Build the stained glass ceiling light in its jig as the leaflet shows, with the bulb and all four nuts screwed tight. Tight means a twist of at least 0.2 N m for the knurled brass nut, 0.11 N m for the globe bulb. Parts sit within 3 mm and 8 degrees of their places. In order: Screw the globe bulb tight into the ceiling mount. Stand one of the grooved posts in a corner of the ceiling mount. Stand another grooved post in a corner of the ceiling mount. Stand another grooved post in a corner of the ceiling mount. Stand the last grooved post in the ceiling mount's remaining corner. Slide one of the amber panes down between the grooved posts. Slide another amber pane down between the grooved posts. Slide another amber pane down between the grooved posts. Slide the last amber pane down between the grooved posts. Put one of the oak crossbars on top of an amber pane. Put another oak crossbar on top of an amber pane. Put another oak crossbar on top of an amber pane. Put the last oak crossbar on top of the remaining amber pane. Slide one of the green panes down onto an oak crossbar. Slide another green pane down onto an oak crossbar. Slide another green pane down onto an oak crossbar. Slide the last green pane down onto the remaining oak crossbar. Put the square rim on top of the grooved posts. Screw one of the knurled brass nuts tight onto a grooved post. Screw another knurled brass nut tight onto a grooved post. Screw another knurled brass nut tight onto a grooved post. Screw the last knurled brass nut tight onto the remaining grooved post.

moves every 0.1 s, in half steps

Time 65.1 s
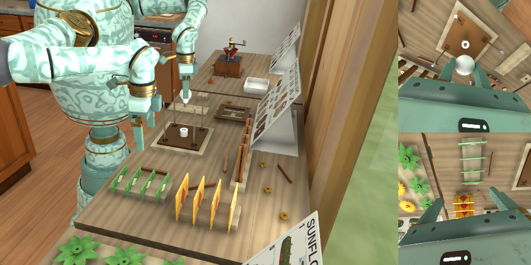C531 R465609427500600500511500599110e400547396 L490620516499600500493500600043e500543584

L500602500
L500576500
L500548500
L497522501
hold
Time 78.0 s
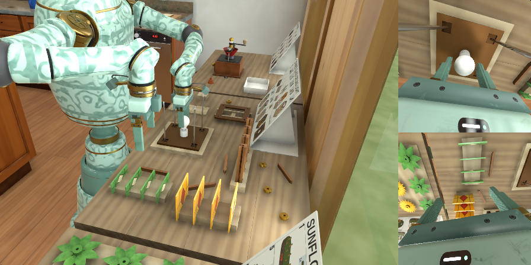C531 R465609427500600500511500599110e400548396 L488647516501600501471501404057e497576585

L500500500498392499500
L500500500498392499500
L500500500497392501500
L499498502497392501500
L499498502499392502500
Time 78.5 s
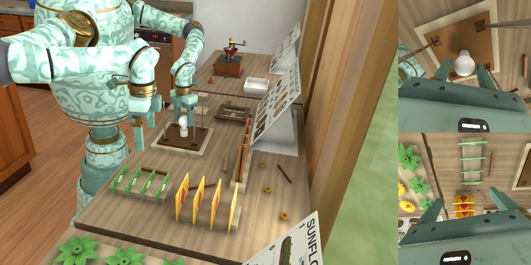C531 R465609427500600500511500599110e400548396 L488647516500600500576500435057e498572584

L500500500499392502500
L500498500498392499500e502492497
L497498501498392499500
L499500502499400502500
L500500500499438502500
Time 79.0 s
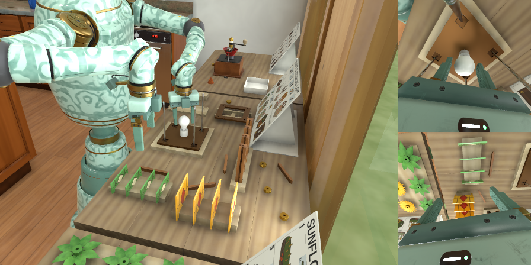C531 R465609427500600500510500599110e400548396 L489647516499600501597500525057e499569583

L500498500500478500497
hold
L500500500500502500497
L498500499500502500497
L498500499500500500497
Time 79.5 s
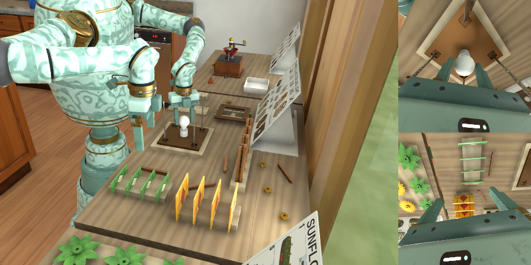C531 R465609427500600500511500599110e400548396 L489647516499600501596500529049e499569583

L499498502500500500497
L499498502500500500497
L500500500500500500497
L500500500500500500497
L500500500498500499497
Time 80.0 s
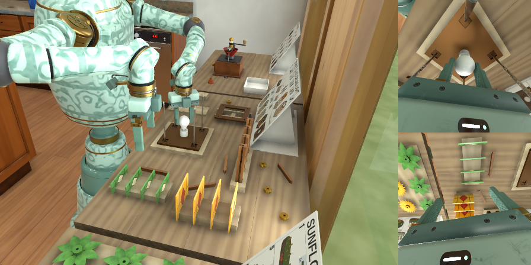C531 R465609427500600500511500599110e400548396 L488647516499600501596500529044e499569583

hold
L500500500500500500497
hold
L500500500500500500497
L500500500500508500500
L500500500500546500497
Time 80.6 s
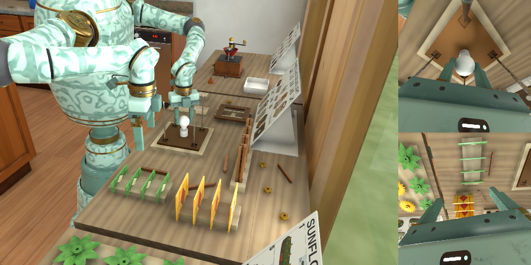C531 R465609427500600500511500599110e400548396 L488647516500600500598500522043e499569583

L500500500503588499500
L500500500503606499497
L500500500502608501500
L500500500502608501500
L500500500503608499500
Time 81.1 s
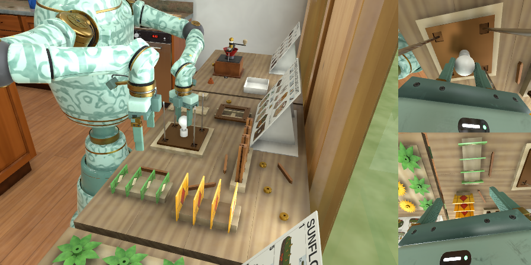C531 R465609427500600500510500599110e400548396 L488647516500600501571501430043e498572584

L500500500503608499500
L500500500502610501500
L500500500502608501500
L500500500503608499500
L500500500503608499500
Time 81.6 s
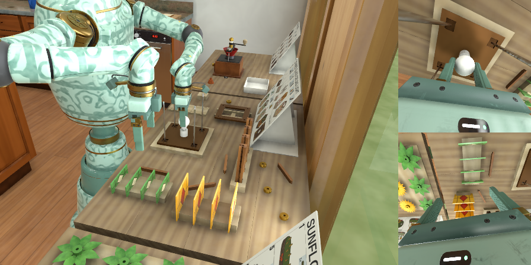C531 R465609427500600500511500599110e400548396 L488647516501600500485500401043e497576586

L500500500504608501500
L500500500503608499500
L500500500503608499500
L500500500504608498500
L500500500502608497497e493518503
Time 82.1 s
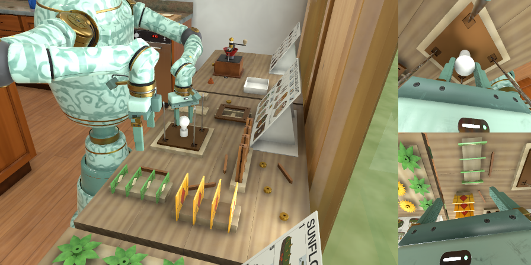C531 R465609427500600500511500599110e400548396 L488647516500600500404500472043e496580586

L500500500501608498500
L500500500501602498500
L500500500501562498497
L500500500501520498500
hold
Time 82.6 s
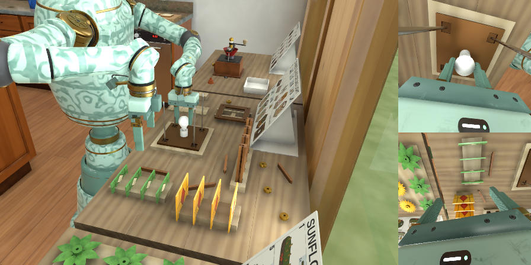C531 R465609427500600500511500599110e400548396 L488647516500600500405500531043e495582587

hold
hold
hold
L500500500500500500514
hold
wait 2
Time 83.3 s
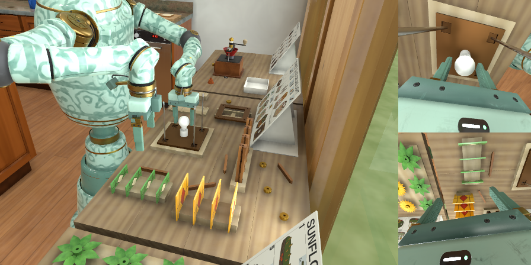C531 R465609427500600500511500599110e400548396 L489647516500600500405500531057e495582587

L499500502498476499500
L499500502498430499500
L500498500498400499500
L500498500498394499500
L500500500499392502500
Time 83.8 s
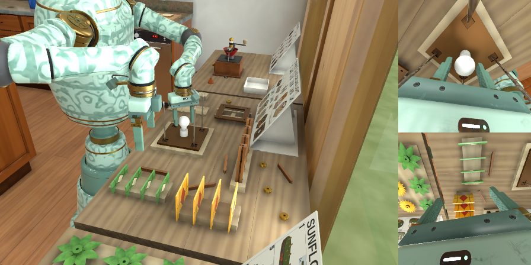C531 R465609427500600500511500599110e400548396 L489647516501600500410501457057e496580586

L500500500497392501500
L499500502498390499500
L497498501498390499500
L498498499497392501500
L498500499497392501500
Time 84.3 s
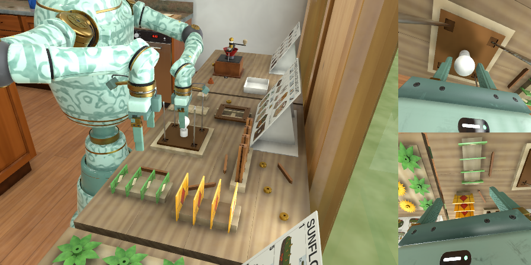C531 R465609427500600500511500599110e400548396 L488647516501600500482501402057e497576585

L500498500499392502500
L500498500499392502500
L499500502498392499500
L499498502498392499500
L500498500497392501500e501492498
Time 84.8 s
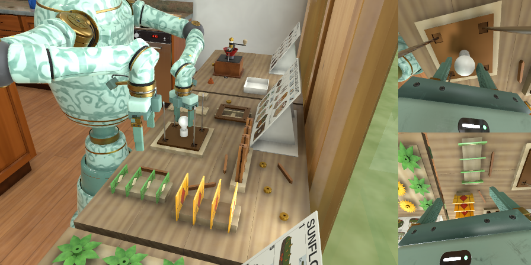C531 R465609427500600500511500599110e400548396 L488647516500600501582500443057e498572584

L500500500497392501500
L499500502499392502500
L500498500499390502500
L500498500500416500500
L500500500500460500500
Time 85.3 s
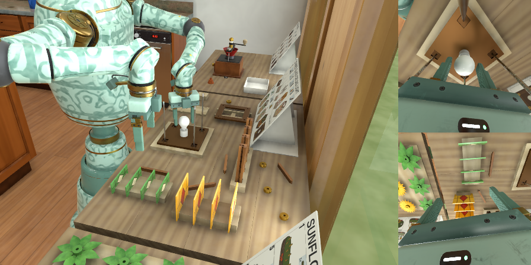C531 R465609427500600500511500599110e400548396 L489647516499600501597500525057e498569583

L499500502500490500497
hold
L500498500500502500497
hold
L500500500500500500497
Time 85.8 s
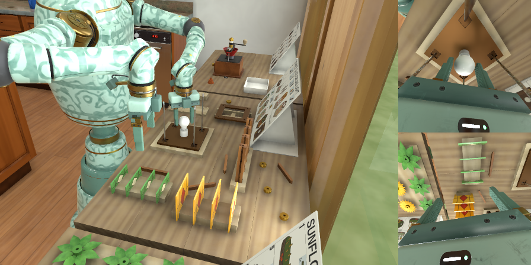C531 R465609427500600500511500599110e400548396 L489647516499600501596500529048e498569583

hold
L497500501498500499497
hold
L500498500500500500497
hold
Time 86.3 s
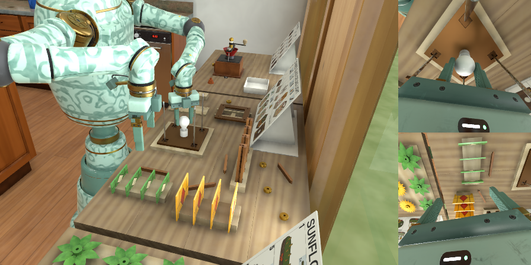C531 R465609427500600500511500599110e400548396 L488647516500600500596500530044e498569583

L500498500500500500497
hold
L500498500500526500497
L500498500503572499500
L500498500503602499500
L500500500502612501500
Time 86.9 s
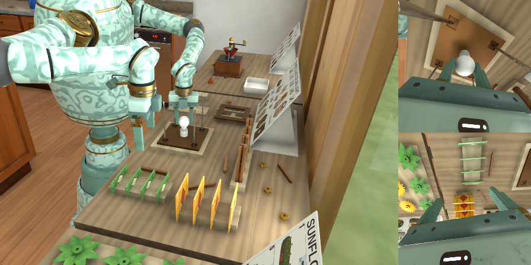C531 R465609427500600500511500599110e400548396 L488647516500600501600500494043e498571583

L500500500500614500500
L500500500503612499500
L500500500503612499500
L500500500502612501500
L500498500502612501500
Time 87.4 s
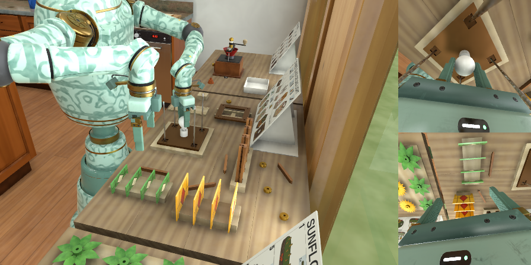C531 R465609427500600500511500599110e400547396 L488647516500600501531501405043e497575585

L500500500503612499500
L500500500503614499500e495520504
L500500500503612499500
L500500500503612499500
L500500500503612499500
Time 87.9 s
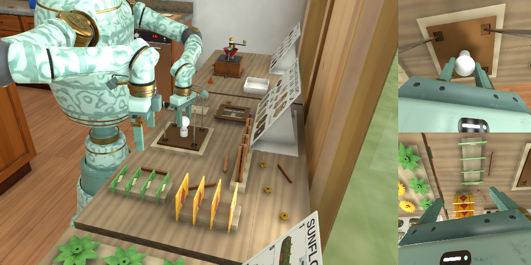C531 R465609427500600500510500599110e400548396 L488647516501600500431500428043e496579586

L500500500504612498500
L500500500504612498500
L500500500503588499500
L500500500500544500500
L499500502500514500500
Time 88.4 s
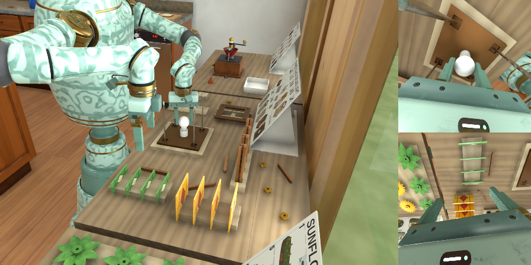C531 R465609427500600500511500599110e400548396 L488647516501600500400501500044e495581586

hold
hold
L499500502500502500521
hold
hold
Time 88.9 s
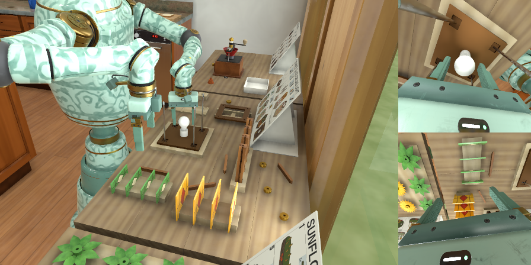C531 R465609427500600500511500599110e400548396 L488648516501600500400501502064e495582587

hold
hold
L500498500
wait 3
R512500511500502500500 L500482500
R529502522500504500500 L498460499
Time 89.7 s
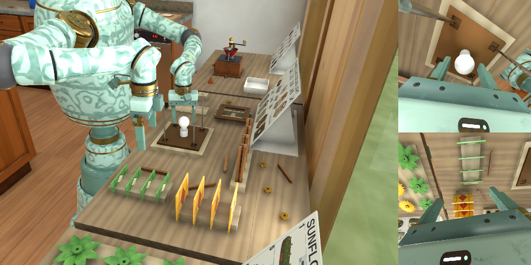C531 R467609428500600500512500599110e402549395 L488645516501600500400501502064e496581587

R553506540500504500500 L500428500
R575510557500506500483 L500400500
R589512569500506500500 L499388502
R595514573500506500478 L498388503502498501500
R595514573 L497410522502486501500
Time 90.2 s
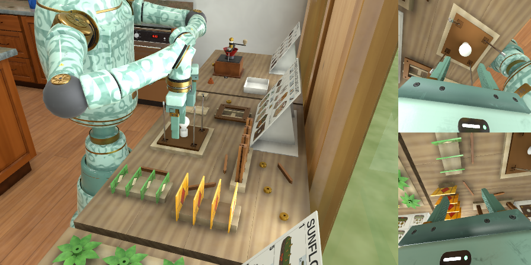C531 R490612445499600500517500599076e430566399 L489618516501600500400501500064e500562587

R595514573498504499484 L498434547499474502500
R596514576498506499500 L498456585499466502500
R597514577499506497483 L499468617500460500500
R597514575499504497500 L499478631502460501500
R596514572499504497497 L498486633501462503500
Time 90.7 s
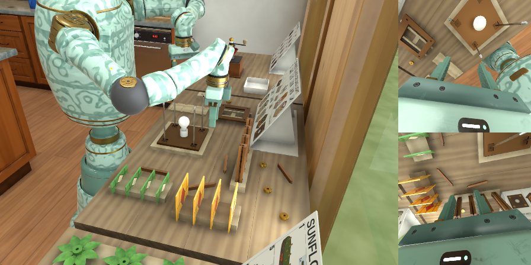C531 R517616465499600500522500598040e460574418 L488608544501600499406501467064e499549611

R596516572499506497500 L498492636501462503500
R595516573499506497500 L500496637502464501500
R592516571499504497500 L498498636502464501500
R588516566501504496500 L497500638502462501500
R573512553501506496500 L497500638502464501500
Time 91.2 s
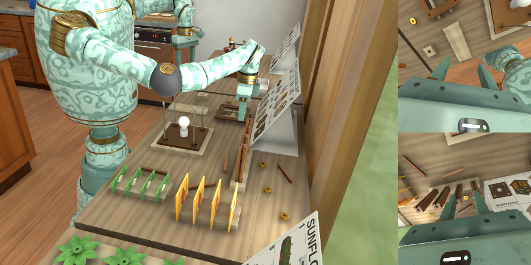C531 R542621484498600500526501596040e479574446 L488607581501600499423500436064e478549649

R552510537 L498502636502464501500
R531510518501502496500 L497504638502462501500
R513510506 L496506635502462501500
R506506499499502497500 L495506629503460502500
L497506616503460502500
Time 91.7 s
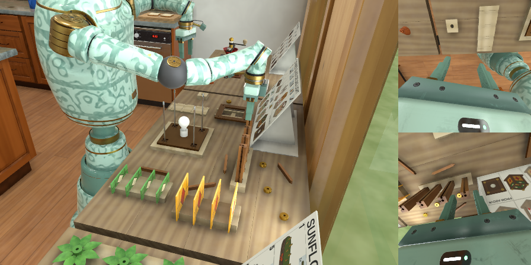C531 R548623488500600500529500596040e483573457 L488608616500600499450499413064e443552669

L499506584503468499500
L498506549503476499500
L498502521503486499500
R498500499 L500500507
hold
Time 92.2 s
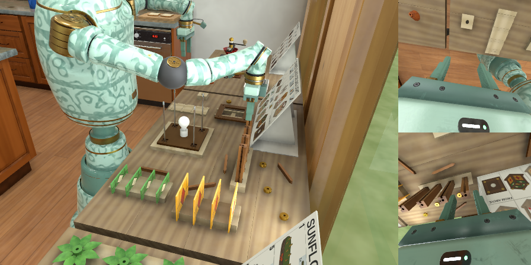C531 R548623488500600500529500596040e483573457 L488609625500600501464501407064e433553671

L499500502500500500500
hold
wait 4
R504514501
R507530500
R506542499
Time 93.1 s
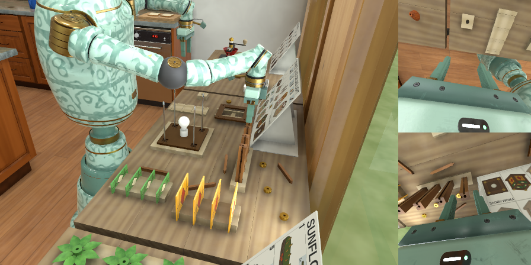C531 R549626488500600500529500596040e483574459 L488609625500600501464501407064e433553671

R503550499
R500546500 L498498499
R498538499
R498520499
hold
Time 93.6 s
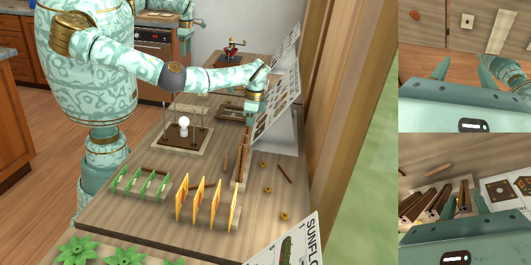C531 R549637488500600500529500596040e482578462 L488609625500600501464501407064e433553671

hold
hold
R500498500500500500460
hold
hold
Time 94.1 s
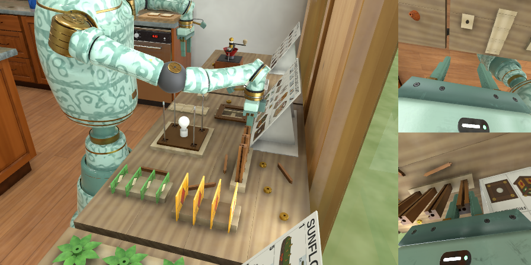C531 R549637488500600500529500596022e482578462 L488609625500600501464501407064e433553671

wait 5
R498498499
hold
hold
hold
R500484500
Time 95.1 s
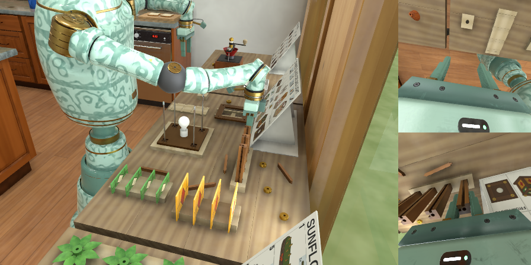C531 R549637488500600500529500596022e482578461 L488609625500600501464501407064e433553671

R500462500
R497432501502500501500
R496406502
R490388508
R482380517
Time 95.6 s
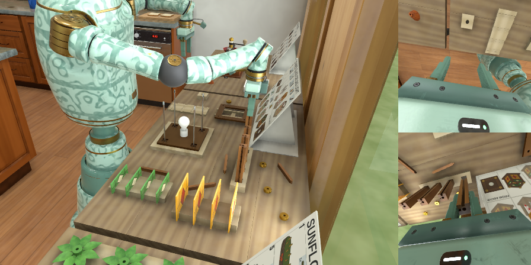C531 R549620488500600500529500596022e483570457 L488609625500600501464501407064e433553671

R468384527
R454390539
R440404554
R427418566
R415442573
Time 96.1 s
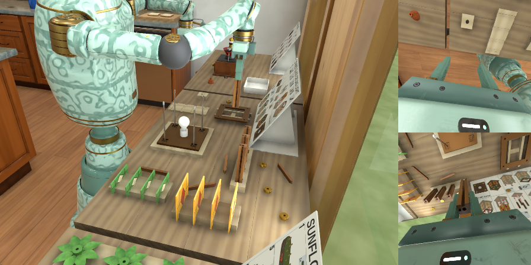C531 R535590501501600500529500596022e484555453 L488609625500600500464501407064e433553671

R409460579
R407478582501498503500
R409492581e505482525
R424502567
R442508550
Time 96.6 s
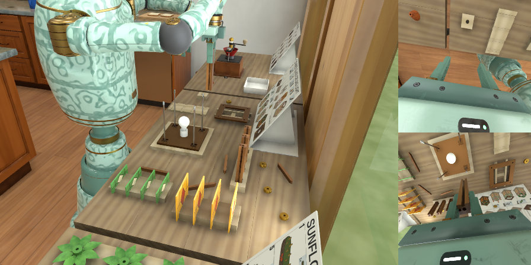C531 R512585522501600500528500596022e485547456 L488609626500600501464501407064e433553671

R466514530
R484514513
R493508503
R497502501
hold
hold
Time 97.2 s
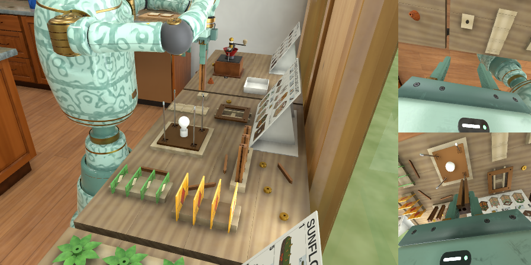C531 R507587526500600500528500596022e485548458 L488609625500600501464501407064e433553671

hold
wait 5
R502502497
R505506496
R505506496500502500500
R504504498
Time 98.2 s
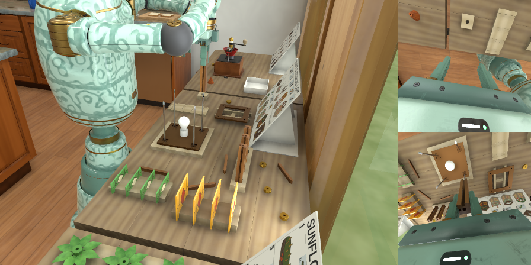C531 R508588525500600500528500596022e485549458 L488609625500600501464501407064e433553671

R501506498
R500510500
R500510500
R500510500
R498508499
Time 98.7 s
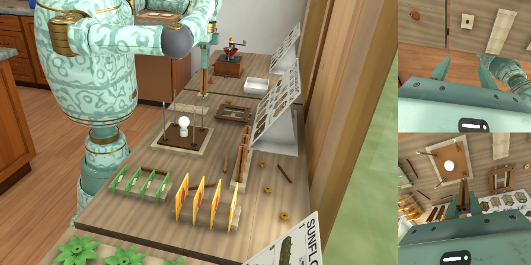C531 R508591525500600500528500596022e485551458 L488609625500600501464501407064e433553671

R498506499
R498504499
hold
hold
hold
R500514500e501520503
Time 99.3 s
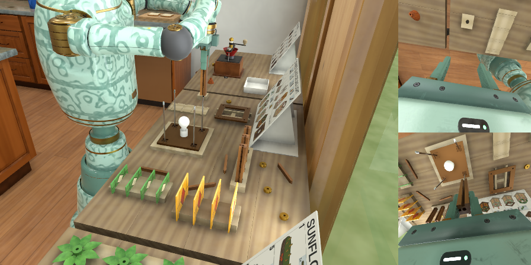C531 R508592525500600501528499596022e485552457 L488609625500600500464501407064e433553671

R500534500
R498560499
R498580499
R498590499498500499500e490574501
R499590497e487576506
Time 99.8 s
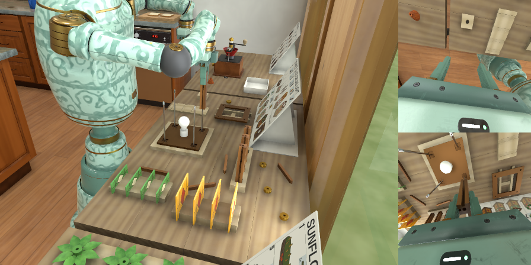C531 R508609525500600501528499596022e484567457 L488609625500600500464501407064e433553671

R499592497e482572505
R499588497e481566504
R499574497e482554505
R501556496e485540504
R501536496498500499500
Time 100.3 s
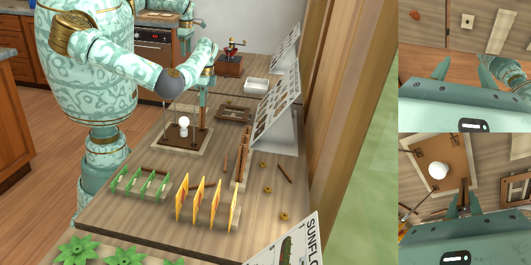C531 R508631526500600500529500596022e479583459 L488609625500600500464501407064e433553671

R501522496
hold
hold
L501500498
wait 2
R499504497501500503500
R499500497502500504500
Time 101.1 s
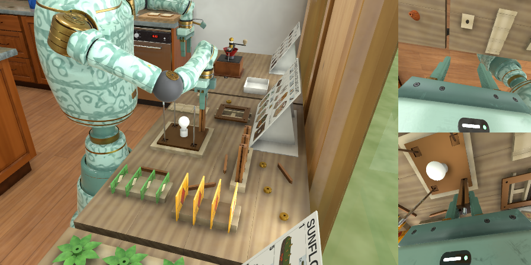C531 R508633526500600500528500596022e479584459 L488609625500600500464501407064e433553671

R499500497502500501500
R501500496498500499500
R501500496497500498500
R502500494495500497500
R502500494498500496500
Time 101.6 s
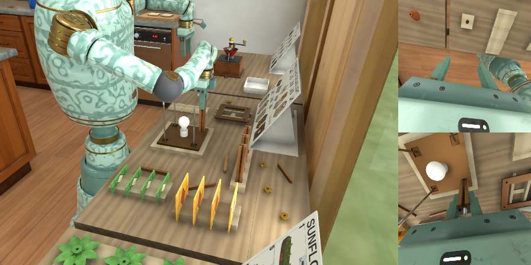C531 R508633526501600500528500596022e479584459 L488609625500600500464501407064e433553671

R503500495501500496500
R502498497500500500500
R501498496499500502500
R499498494498500503500
R498498496497500505500
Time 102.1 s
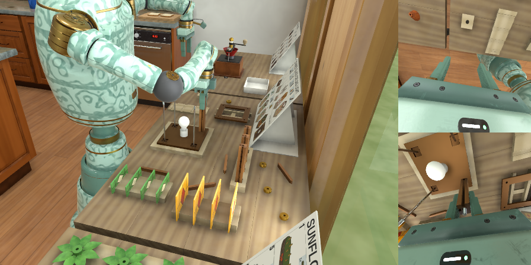C531 R508633526500600500528500596022e479584459 L488609625500600500464501407064e433553671

R499500494498500503500
R501500496498500499500
R501502496
R501504496
R501506496
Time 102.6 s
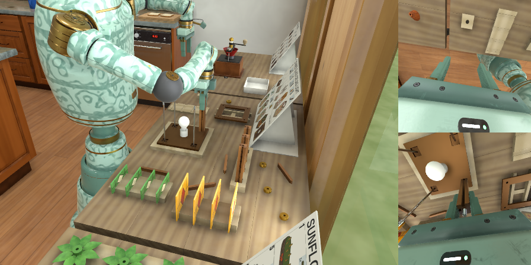C531 R508634526500600500528500596022e479585459 L488609625500600500464501407064e433553671

R501506496
hold
hold
R501500496500500500518
hold
hold
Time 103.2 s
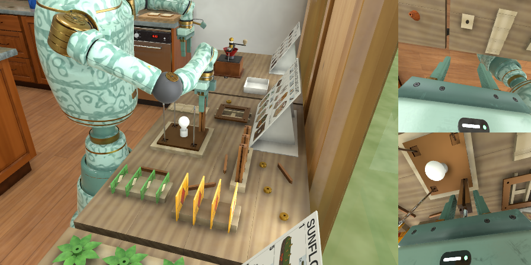C531 R508634525500600500528500596040e478585459 L488609625500600500464501407064e433553671

hold
hold
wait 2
R498484499
R497464501
R499436502
